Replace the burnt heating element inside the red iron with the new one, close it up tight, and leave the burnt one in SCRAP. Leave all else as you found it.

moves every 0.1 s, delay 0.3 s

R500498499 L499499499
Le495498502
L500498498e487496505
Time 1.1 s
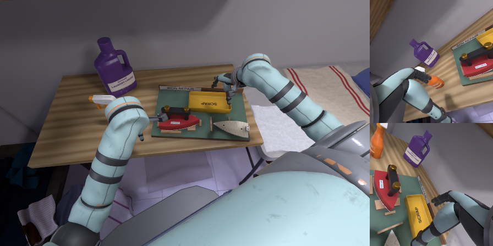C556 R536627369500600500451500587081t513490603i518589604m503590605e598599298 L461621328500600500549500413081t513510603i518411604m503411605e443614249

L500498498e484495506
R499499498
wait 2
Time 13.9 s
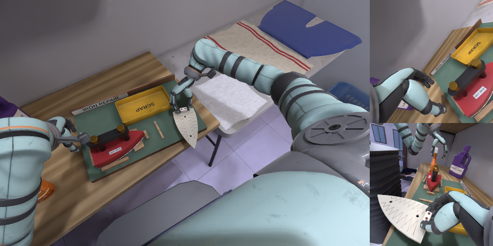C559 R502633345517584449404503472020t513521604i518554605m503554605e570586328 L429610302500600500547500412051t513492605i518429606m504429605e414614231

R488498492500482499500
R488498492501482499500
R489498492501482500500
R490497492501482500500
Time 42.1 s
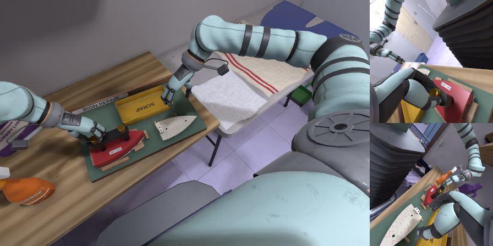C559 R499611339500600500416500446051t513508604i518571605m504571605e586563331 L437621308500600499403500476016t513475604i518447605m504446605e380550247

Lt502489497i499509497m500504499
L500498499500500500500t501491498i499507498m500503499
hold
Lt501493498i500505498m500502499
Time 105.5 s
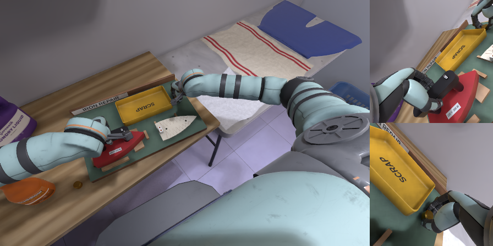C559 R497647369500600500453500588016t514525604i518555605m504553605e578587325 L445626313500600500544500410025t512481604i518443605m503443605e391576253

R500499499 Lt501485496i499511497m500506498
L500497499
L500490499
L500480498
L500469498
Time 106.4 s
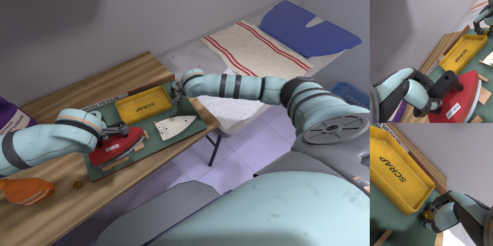C559 R497648369500600500453500588016t514525604i518554605m504553605e578587325 L445617313500600500544500410023t512479604i517444605m503444605e390572254

L493455499500498500500
L476469500500494500500
L460485500500490500500
L451495500500488500500
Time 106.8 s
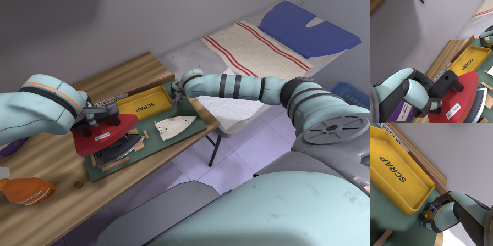C559 R497648369500600500453500588016t514525604i518554605m504553605e577587325 L444596313500600500545500411023t512479604i517444605m503444605e388557258

Rt502513496 L449499501500487500500
L449501501500487500500e487505476
L450501501500487501500
L450501501500487501500
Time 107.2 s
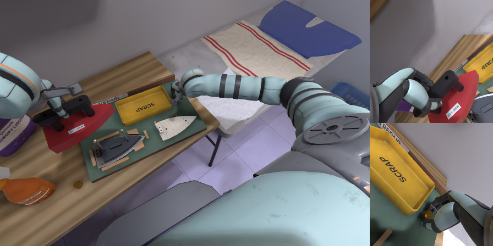C559 R497648369500600500453500588016t514525604i518554605m504553605e578587325 L424591314501600500560499420023t512479604i517444605m503444605e380550247

L450501501500487501500
L451506501500487501500
L454512500500488501500
L462523500501490500500
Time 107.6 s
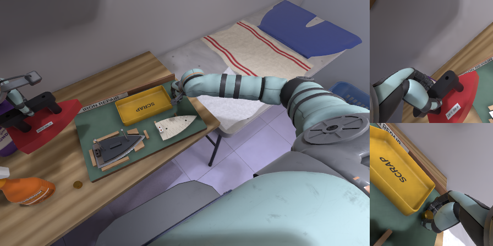C559 R497647369500600500453500588016t514525604i518554605m504553605e578587325 L404592315501600500573499432023t512479604i517444605m503444605e376551239

L472535500501493500500
L485544500500496501500
L494547500500498501500
L500546500
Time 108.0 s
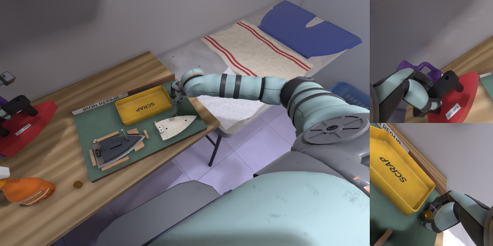C559 R497647369500600500453500588016t514525604i518554605m504553605e578587325 L385600315501600500583499445023t512479604i517444605m503444605e374554233

L502542499
L503532499
L503519499
L502508499
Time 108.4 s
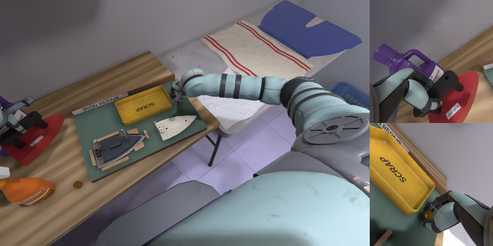C559 R497647369500600500453500588016t514525604i518554605m504553605e578587325 L382621315500600499585499447023t512479604i517444605m503444605e376565233

hold
hold
hold
hold
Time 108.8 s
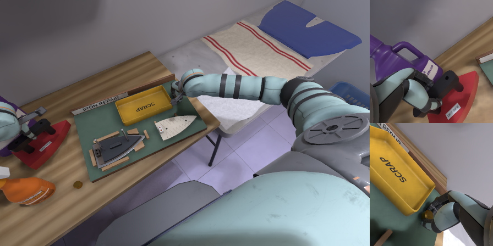C559 R497647369500600500453500588016t514525604i518554605m504553605e578587325 L382629315500600500585500447023t512479604i517444605m503444605e378570233

hold
L501498500
hold
L501498499
hold
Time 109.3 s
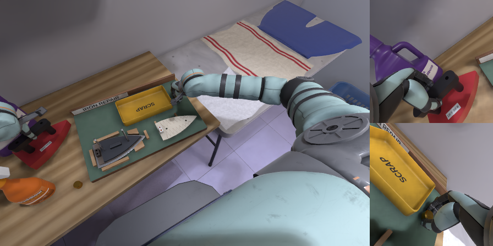C559 R497647369500600500453500588016t514525604i518554605m504553605e578587325 L382629315500600500585500447023t512479604i517444605m503444605e378571233

hold
Rt501510497i499492498m500498499 L500504500
R500498499t500503499i500497499m500499499 L500509500500501500500
R500497499t500499500i500501500m500501500 L500509500
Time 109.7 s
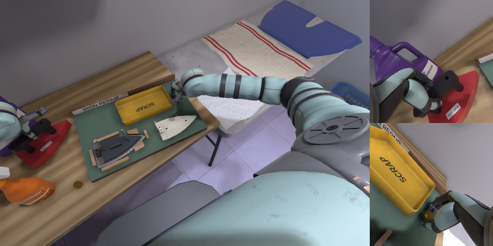C559 R497647369500600500453500588016t514525604i518554605m504553605e578587325 L382629316500600500585500447023t512479604i517444605m503444605e378571233

R500495499t500499500 L500507499
R499488499t500499500i500502500m500502500 L500503499
R498480497t500498500i500502500m500503500
R495469495t500494500i500506500m500507500
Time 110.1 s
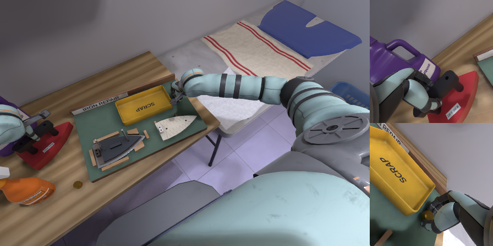C559 R497647369500600500453500588019t514524604i519556605m504554605e578587325 L382633316500600500584500446023t512479604i517444605m503444605e378572233

R492460494t500493500i500506500m500507500
R487456490t499494500i499504500m500506500
R483457484
R478462477
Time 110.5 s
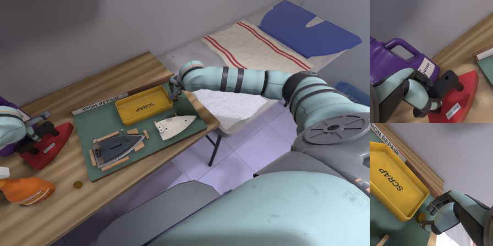C559 R495637367500600501453500588027t514520604i519560605m504559605e578584327 L382634316500600500584500446023t512479604i517444605m503444605e378573233

R473469471499501500500
R469478467
R467487464500501500500
R467493462
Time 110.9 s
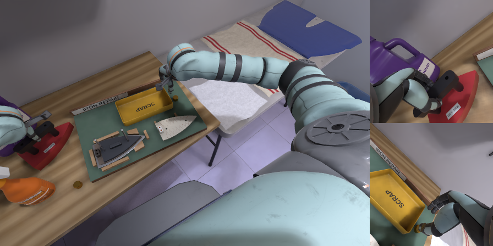C559 R487620360500600500453500588035t513516604i518562605m504563605e574579331 L382634316500600500584500446023t512479604i517444605m503444605e379573233

R467496461
R467497461500501500500
R468497461
R468497461e456504493
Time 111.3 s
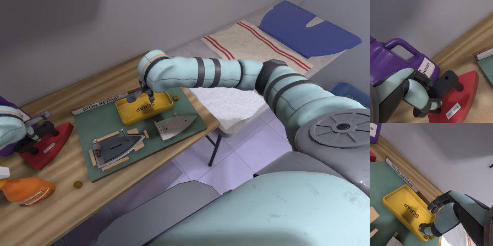C559 R472615344500600500454500589035t513515604i518562605m504563605e559582334 L382634316500600500584500446023t512479604i517444605m503444605e379573233

R467497462
R468498463500501500500
R470502464
R478513473
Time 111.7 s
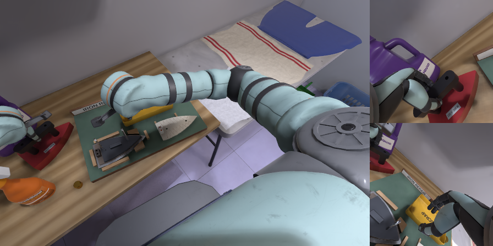C559 R456614325500600500455500589035t513515604i518562605m504563605e535586330 L382634316500600500584500446023t512479604i517444605m503444605e379573234

R488525484
R496531493
R501532498
R502525500
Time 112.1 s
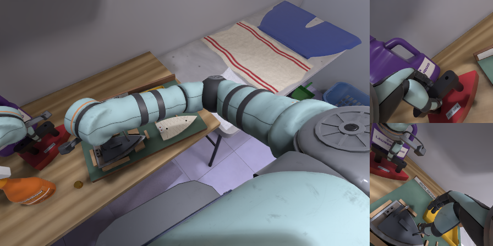C559 R446619314501600500456500590035t513515604i518562605m504563605e523588325 L382634316500600500584500446023t512479604i517444605m503444605e379573234

R502517500
R501509499
Re500497502
hold
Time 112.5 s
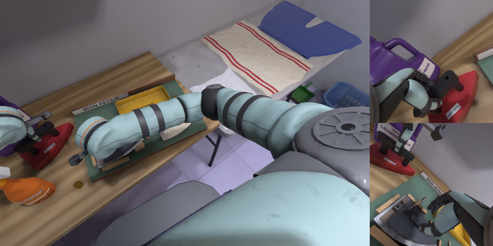C559 R445632313501600500456500590035t513515604i518562605m504563605e524593322 L382634316500600500584500446023t512479604i517444605m503444605e379573234

hold
hold
hold
R502498500
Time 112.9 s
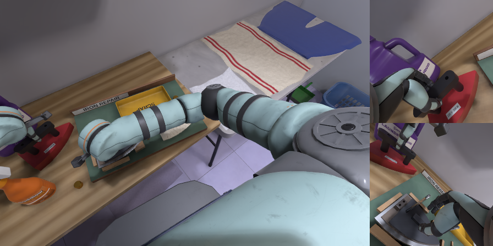C559 R445633313500600500456500590035t513515604i518562605m504563605e524593322 L382634316500600500584500446023t512479604i517444605m503444605e379573234

R503498500
hold
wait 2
R501506499t500506500i500495500m500495500 Lt500492498i500506498m500503499
R501513499 Lt500499500i500501500m500501500
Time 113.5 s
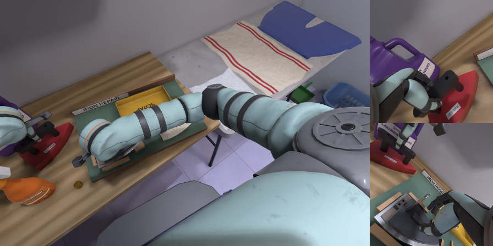C559 R445633313500600500456500590035t513515604i518562605m504563605e525593322 L382634316500600500584500446023t512479604i517444605m503444605e379573234

R500514499500500501500i500494500 L502497499t500501500i500499500m500499500
R501514499t500504500i500494500m500495500 L502495499t500501500i500498500m500498500
R501511499t500504500i500494500 L501490500t500502500i500498500m500497500
R501506499t500504500i500494500m500495500 L501485500t500502500i500497500m500497500
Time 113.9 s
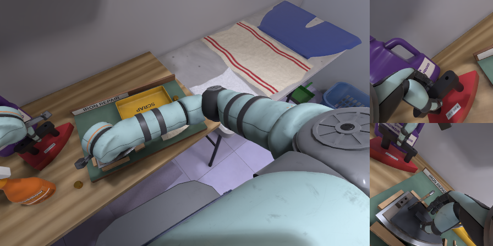C559 R445637313500600500456500590026t513520604i518558605m504559605e525594322 L382634316500600500584500446024t512481604i517444606m503444605e379573234

R502502499t500504500i500494500m500495500 L501484499t500508500i500491500m500492500
R502500500t500504500i500494500m500495500 L501486499t501511500i500487500m500488500
Rt500504500i500499499m500495500 L502491499t501508500
Rt500504500i500500499m500495500
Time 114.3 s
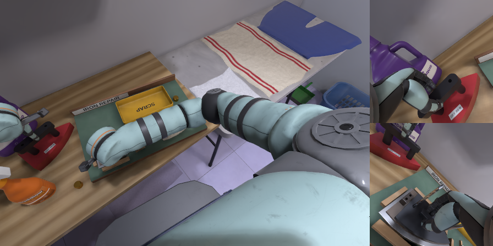C559 R445642313500600500456500590016t513524604i518552606m504554605e525595320 L382630316500600500584500446030t512483605i517441606m503440605e378572233

Rt500499500m500497500 L501498500
Rt500505498i500493499m500499499
Rt501510497i500490498m500498498
Rt501515495i499489496m500496497
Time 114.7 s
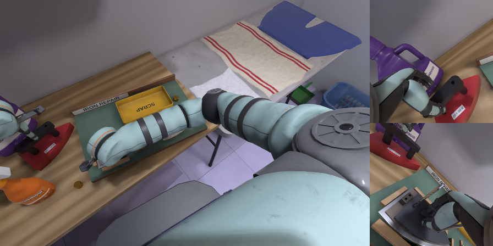C559 R445642313500600500456500590011t513527605i518550605m504550606e525595321 L382627316500600500584500446050t513492605i517429606m503429605e378570233

Ri499490496
Ri499490496
hold
R501497499
R501491499
R501483499
R501471499e497491507
